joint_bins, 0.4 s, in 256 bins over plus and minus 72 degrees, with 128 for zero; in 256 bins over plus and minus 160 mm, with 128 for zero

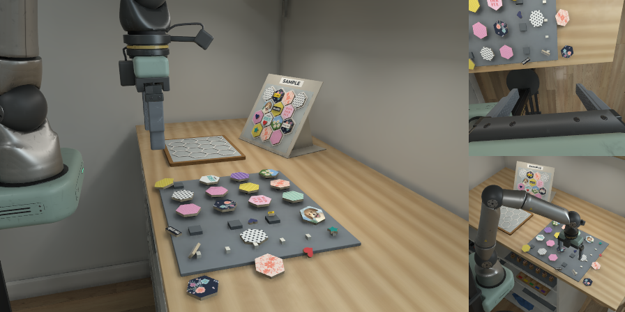R joints 41 8 -11 111 2 61 -53, 309 -330 1071, 0 0 -100, 0 -100 0, 110. Torso joints 514. Camera 264 -940 1230, 27 91 -32, 96 -29 0

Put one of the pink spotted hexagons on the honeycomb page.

127 128 129 131 128 125 130 255 128
